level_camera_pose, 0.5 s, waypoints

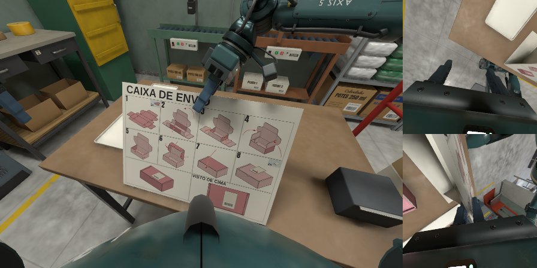R -3 209 294, -53 79 -31, -24 -50 -83, 12. L -450 222 270, 0 100 0, 100 0 -1, 80. Base. Head 0 46. Camera 450, 0 72 70, 100 0 0
R499552324447579469476450417012 L388556317500600500600500499080 B500500500 E500500

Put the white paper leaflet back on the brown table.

R499553324447579469476451416044
